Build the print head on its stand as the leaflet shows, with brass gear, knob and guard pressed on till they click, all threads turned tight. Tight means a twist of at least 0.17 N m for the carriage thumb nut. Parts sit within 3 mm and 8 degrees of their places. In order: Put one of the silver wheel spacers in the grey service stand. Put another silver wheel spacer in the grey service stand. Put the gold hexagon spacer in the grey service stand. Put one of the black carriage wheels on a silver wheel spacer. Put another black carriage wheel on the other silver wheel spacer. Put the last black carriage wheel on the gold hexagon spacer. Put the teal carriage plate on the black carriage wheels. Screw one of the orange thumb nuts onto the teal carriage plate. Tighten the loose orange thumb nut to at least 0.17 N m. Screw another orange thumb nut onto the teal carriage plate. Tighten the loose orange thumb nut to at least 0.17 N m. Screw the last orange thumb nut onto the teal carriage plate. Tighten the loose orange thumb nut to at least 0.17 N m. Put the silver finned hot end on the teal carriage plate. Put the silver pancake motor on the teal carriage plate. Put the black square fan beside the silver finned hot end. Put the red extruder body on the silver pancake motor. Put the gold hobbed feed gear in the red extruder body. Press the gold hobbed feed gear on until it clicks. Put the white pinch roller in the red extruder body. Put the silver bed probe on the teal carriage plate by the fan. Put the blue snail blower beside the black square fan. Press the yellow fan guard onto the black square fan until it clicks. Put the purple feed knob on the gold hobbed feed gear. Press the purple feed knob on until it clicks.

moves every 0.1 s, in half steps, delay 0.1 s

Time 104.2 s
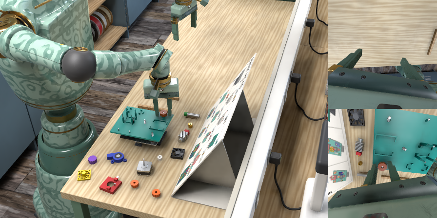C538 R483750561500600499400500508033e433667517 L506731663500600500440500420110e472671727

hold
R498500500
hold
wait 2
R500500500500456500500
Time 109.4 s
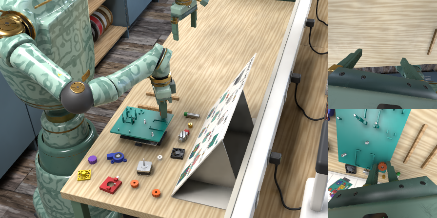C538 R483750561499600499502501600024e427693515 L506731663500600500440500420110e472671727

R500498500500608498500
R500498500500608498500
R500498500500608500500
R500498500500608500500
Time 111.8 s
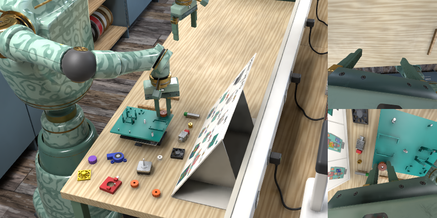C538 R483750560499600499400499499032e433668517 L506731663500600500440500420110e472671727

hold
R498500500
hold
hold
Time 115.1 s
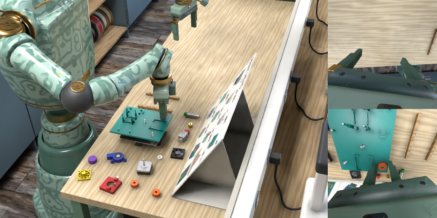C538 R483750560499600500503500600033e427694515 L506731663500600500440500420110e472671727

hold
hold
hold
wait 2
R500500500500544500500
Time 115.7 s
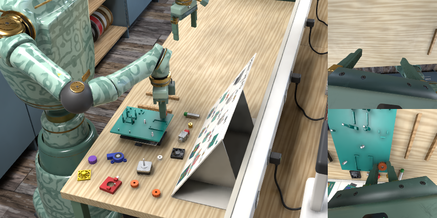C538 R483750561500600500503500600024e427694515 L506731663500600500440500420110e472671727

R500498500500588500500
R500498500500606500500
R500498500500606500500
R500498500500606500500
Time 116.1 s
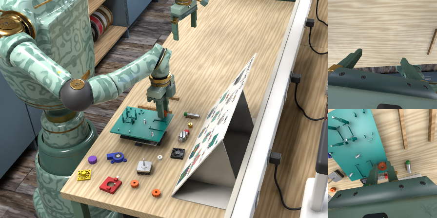C538 R483750561500600500560500580024e428690514 L506731663500600500440500420110e472671727

R500498500500606500500
R500498500500606500500
R500498500500606500500
R500498500500606500500
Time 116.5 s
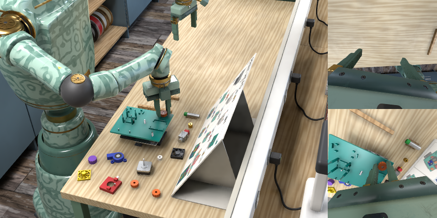C538 R483750561500600499599500514024e429686514 L506731663500600500440500420110e472671727

R498498500500608500500
R498498500500608500500
R498498500500606500500
R498498500500606500500
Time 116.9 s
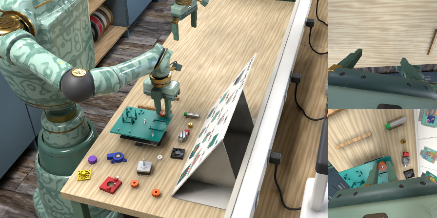C538 R483750561499600499579500439024e430682514 L506731663500600500440500420110e472671727

R498498500500606500500
R498498500500606500500
R498498500500606500500
R498498500500606500500
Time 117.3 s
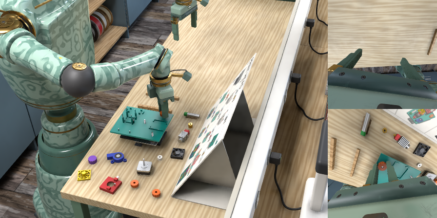C538 R483750560499600499513500401024e431678514 L506731663500600500440500420110e472671727

R498498502500606500500
R498498502500606500500
R498498502500606500500
R498498502500606498500
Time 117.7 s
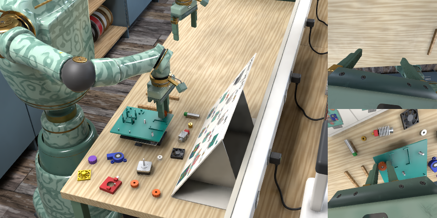C538 R483750560499600499439499421024e432673515 L506731663500600500440500420110e472671727

R500498502500602498500
R500500500500496500500
hold
hold
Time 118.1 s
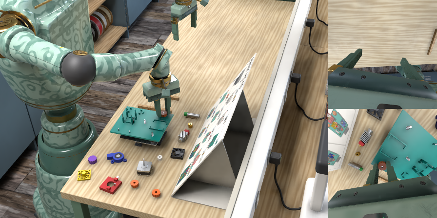C538 R483750560499600499418499443022e432672515 L506731663500600500440500420110e472671727

hold
hold
R500500500500508500500
R500500500500518500500
R500500500500516500500
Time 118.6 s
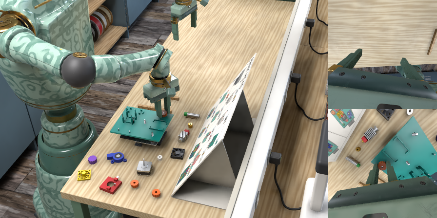C538 R483750560499600499418499442022e432672515 L506731663500600500440500420110e472671727

hold
hold
R500500500500502500511
hold
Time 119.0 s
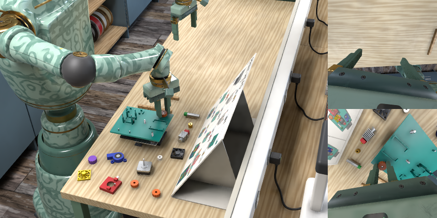C538 R483750560499600499415499447022e432671515 L506731663500600500440500420110e472671727

hold
hold
R498498500
hold
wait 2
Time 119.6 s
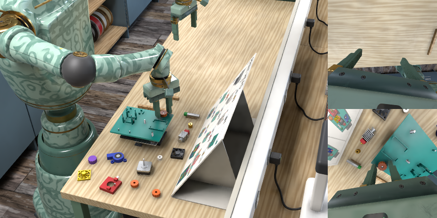C538 R483750560499600499415499448033e432671515 L506731663500600500440500420110e472671727

R498470498500498500500
R497444490500490500500
R496450465500470500500
R495476443500450500500
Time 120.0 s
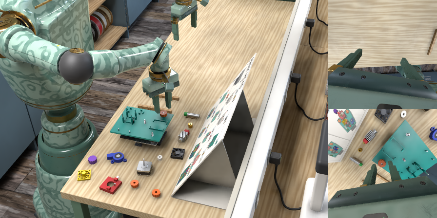C538 R483743559499600499418499443033e431668514 L506731663500600500440500420110e472671727

R496496435500440500500
R495508439500438500500
R495512445500438500500
R494510449500438500503
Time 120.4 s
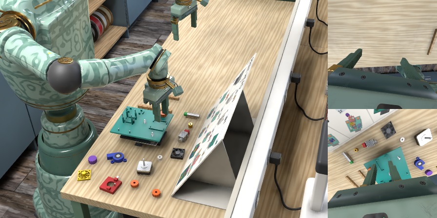C538 R482743544499600500455500411033e423671506 L506731663500600500440500420110e472671727

R496510451498436500500
R495510455498436500500
R495510455500438500500
R495510457500438500500
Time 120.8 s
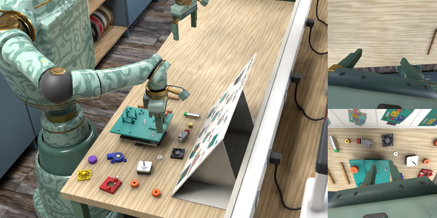C538 R481745534499600500500500400036e418676502 L506731663500600500440500420110e472671727

R497508457500438500500
R497510457498438500500
R495510459498438500500
R495508459500438500500
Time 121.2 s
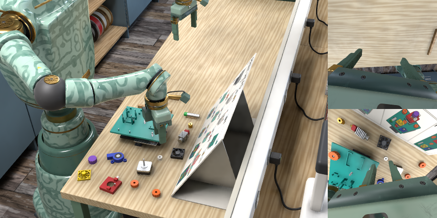C538 R480747526499600500540500408036e415679500 L506731663500600500440500420110e472671727

R495508457500438500500
R497508459500438500503
R497508459500438500500
R497508457500438500500
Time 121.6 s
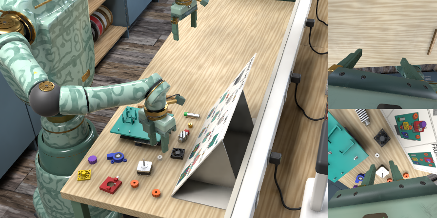C538 R480749516499600500580501440039e411683498 L506731663500600500440500420110e472671727

R495510457500438500500
R495510455498438500500
R495510455498436500500
R496508453500436498500
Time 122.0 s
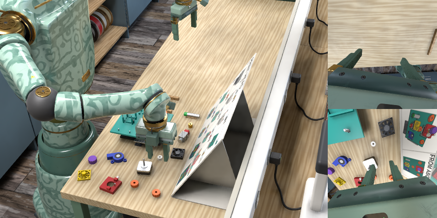C538 R479751507499600499598501483039e409686497 L506731663500600500440500420110e472671727

R494510451500438498500
R494510447500438500500
R495512443500438500500e498504500
R495514439500440500503
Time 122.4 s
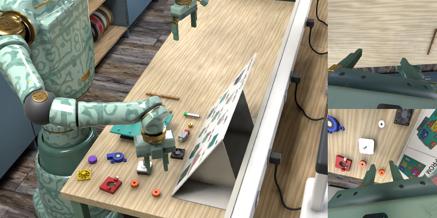C538 R478754495499600500596501528039e407688497 L506731663500600500440500420110e472671727

R495516441498448500500
R496518453498460500500
R497512473500478498500
hold
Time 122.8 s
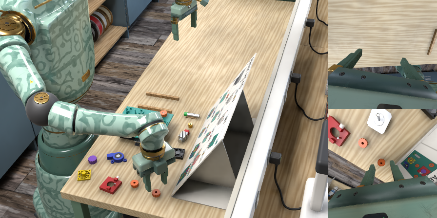C538 R477757485499600500584501555042e408690498 L506731663500600500440500420110e472671727

R498498498
hold
hold
hold
R498518502
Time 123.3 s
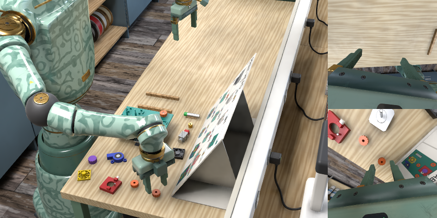C538 R477757485499600500583501555042e407690498 L506731663500600500440500420110e472671727

R496536502
R498538502
R500528500498500500500
hold
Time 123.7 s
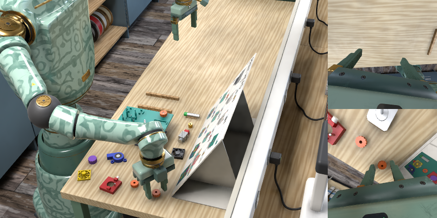C538 R477764485499600500584501555042e408692499 L506731663500600500440500420110e472671727

R498504502
hold
hold
R500498500
R500498500500500500477
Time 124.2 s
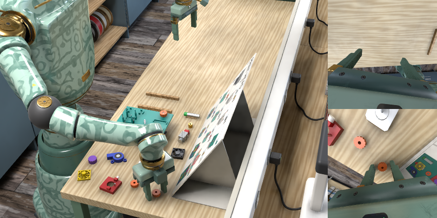C538 R477765485499600499584501555042e408693499 L506731663500600500440500420110e472671727

hold
hold
hold
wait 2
R500476500
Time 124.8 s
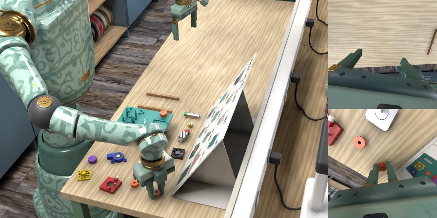C538 R477765485499600499584501555023e408693499 L506731663500600500440500420110e472671727

R499452506
R497438524
R494438548
R495452576
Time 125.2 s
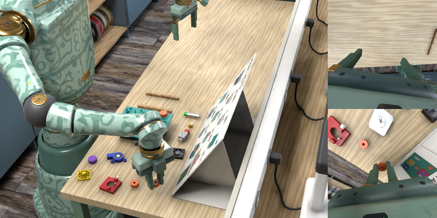C538 R476753490500600499584501555023e405688496 L506731663500600500440500420110e472671727

R495472594
R494484602e504488498
R494486604e508486501
R494486604502498500500
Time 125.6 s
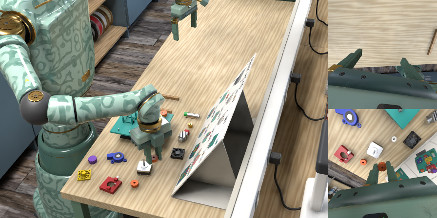C538 R476749508499600499584501555023e405686495 L506731663500600500440500420110e472672727

R494484604
R493486596
R494490582
R497498560
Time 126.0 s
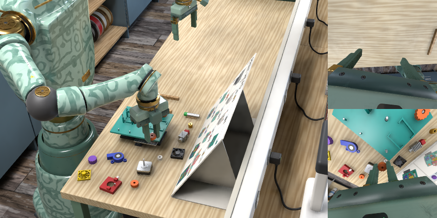C538 R474746531500600499583501556023e410685498 L506731663500600500440500420110e472672727

R497504540
R498504520
hold
hold
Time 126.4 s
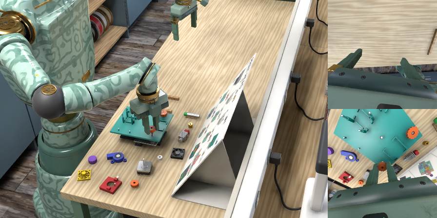C538 R474747536499600499583501556023e412685499 L506731663500600500440500420110e472672727

hold
R500500500
R500502500
R500506500
R498510500
R498510500
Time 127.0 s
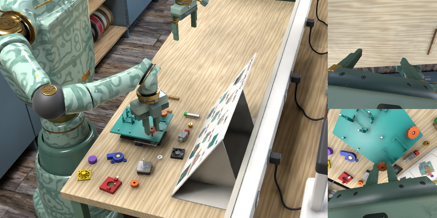C538 R474748536499600499583501556023e412686500 L506731663500600500440500420110e472672727

R498510500
R500510500
R500510500
hold
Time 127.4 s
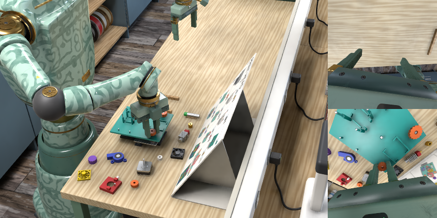C538 R474750536499600499583501556023e412687500 L506731663500600500440500420110e472672727

R498498500
hold
hold
hold
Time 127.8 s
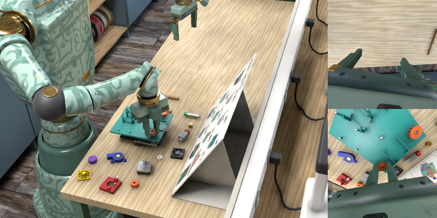C538 R474750536499600499583501556023e412687500 L506731663500600500440500420110e472672727

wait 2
R498498500500544500490
R498498500500588500500
R498498500500604500500
R498498500500606500500
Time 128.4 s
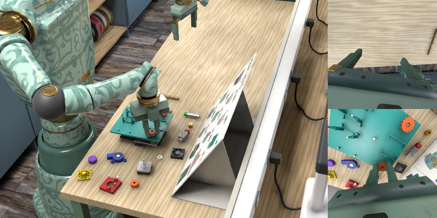C538 R474750536499600499598501518022e413685500 L506731663500600500440500420110e472672727

R500498500500606500500
R500498500500606500500
R500498500500606500500
R500498500500606500500
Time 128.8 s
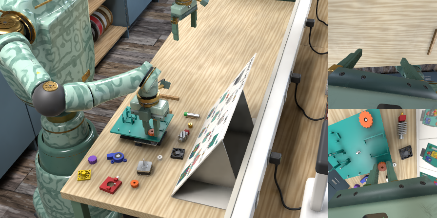C538 R474750536499600500587501451022e413683499 L506731663500600500440500420110e472672727

R500498500500608500500
R500498500500608500500
R500498500500606500500
R500498500500606500500
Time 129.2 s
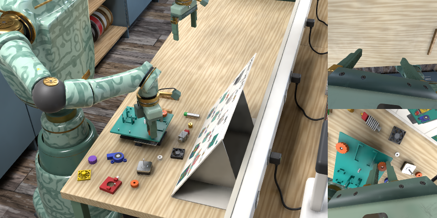C538 R474750536499600500517500401022e414679499 L506731663500600500440500420110e472672727

R500498500500608498500
R500498500500608500500
R500498500500606500500
R500498500500606500500
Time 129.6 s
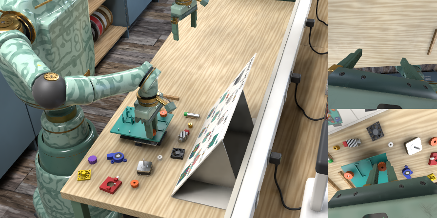C538 R474750536499600500442499419022e415675500 L506731663500600500440500420110e472672727

R500498500500606500500
R500498500498602500500
R500498500498578500500
R500498500500552500500
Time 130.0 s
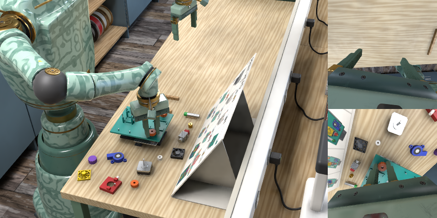C538 R474750536499600500402499481022e416672500 L506731663500600500440500420110e472672727

R500498500500538500500
R500498500498534500500
R500498500500534500500
R500498500500532500511
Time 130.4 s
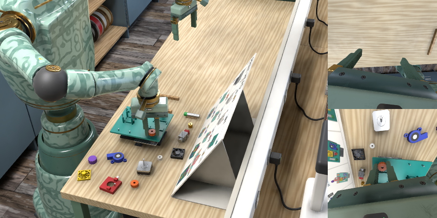C538 R474750536499600500400499510022e416671500 L506731663500600500440500420110e472672727

R500498500498520500500
hold
R498498500
hold
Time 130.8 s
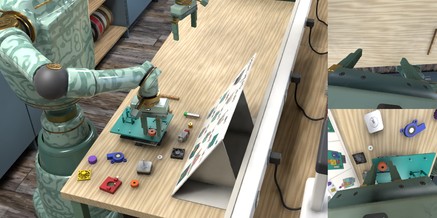C538 R474750536499600499402499522033e417670501 L506731663500600500440500420110e472672727

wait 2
R500500500502456500500
R500500500502412500500
R498500500500394500500
R498500500500392500500e496510498
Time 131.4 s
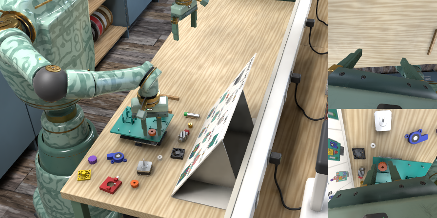C538 R474750536499600500402499481033e416673500 L506731663500600500440500420110e472672727

R500498500500392500500
R498500500500392500500
R498500500500392500500
R498500500500394500500
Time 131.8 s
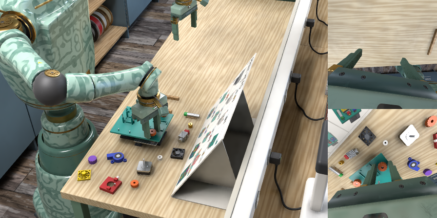C538 R474750536499600500446499416033e415676500 L506731663500600500440500420110e472672727

R500498500500394500500
R500500500500392500500
R500500500500392500500
R498500500500392500500
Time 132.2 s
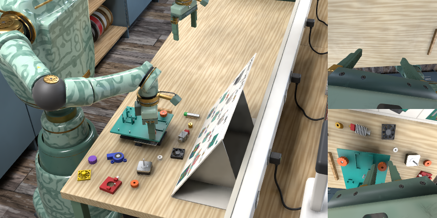C538 R474750536499600500522500402033e414680499 L506731663500600500440500420110e472672727

R498498500500392500500
R498500502500392500500
R500500502500392500500
R500498500500392500500
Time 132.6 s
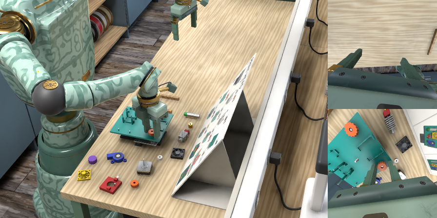C538 R474750536499600500585501448033e413683500 L506731663500600500440500420110e472672727

R500498500500394500500
R498500500500394498500
R498500500500392498500
R500500500498392500500
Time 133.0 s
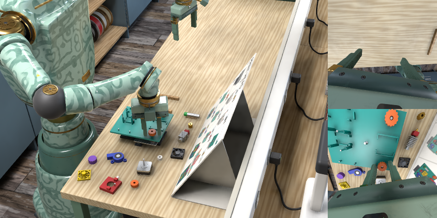C538 R474750536499600500597501525033e412687500 L506731663500600500440500420110e472672727

R500500502500392500500
R500498500500392500500
R498498500500392500500
R498500500500392500500
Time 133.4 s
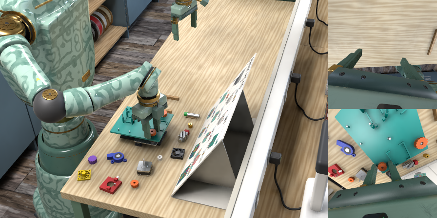C538 R474750536499600499550501587033e412690500 L506731663500600500440500420110e472672727

R498500500500392500500
R500498500500394500500
R500500500500394500500e498508502
R498500500500392500500
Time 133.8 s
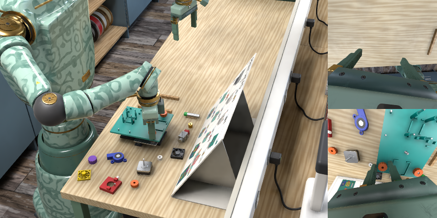C538 R474750536499600499473500596033e411693501 L506731663500600500440500420110e472672727

R498500500500392500500
R498500500500400500500
R500498500500436500500
hold
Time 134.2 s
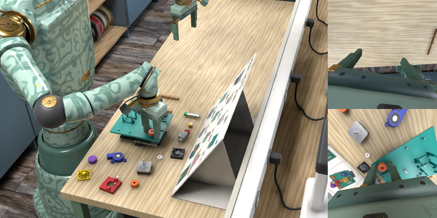C538 R474750536499600499418500558033e411695501 L506731663500600500440500420110e472672727

hold
R500500502500500500479
hold
hold
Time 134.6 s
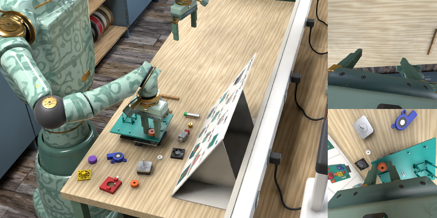C538 R474750536499600499413500549024e411695502 L506731663500600500440500420110e472672727

hold
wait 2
R498500500500546500500
R500500500500590500500
R500500500500608500500
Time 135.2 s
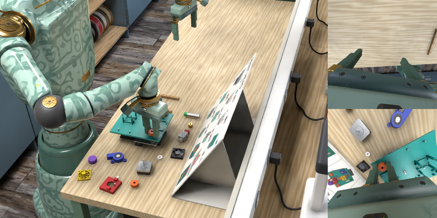C538 R474750536499600499426500567024e411695501 L506731663500600500440500420110e472672727

R500500500500610498500
R500500500500610500500
R500500500500608500500
R500498500500608498500
